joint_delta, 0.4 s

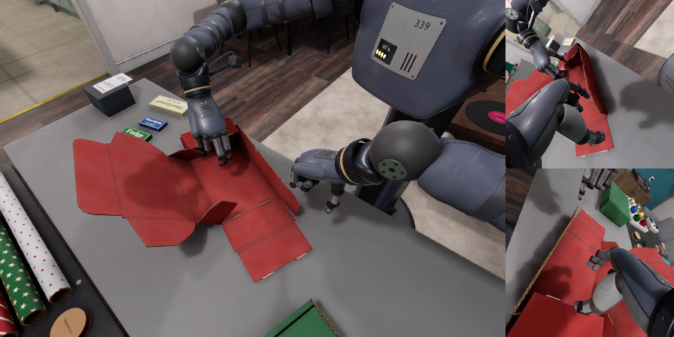R joints 69 44 -70 98 94 -67 -37, 523 -111 84, 3 -5 -100, 10 99 -4, 70, tips 16 1 124, 24 86 125, 6 86 126, -10 41 66, -21 39 60. L joints 79 60 -84 128 88 -53 -19, 416 124 107, 13 1 -99, -14 99 -1, 50, tips 15 -3 124, 15 -91 126, 6 -44 75, -10 -40 66, -21 -39 59. Torso joints 592. Base. Camera 644 337 526, -28 -59 -75, -88 47 -5

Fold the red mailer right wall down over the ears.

R497509510509512499497489t499511501r500500499l501500499 L510467511467505489493499t500501500i500500500m500500501r500500500l500500500 T497 B500500500
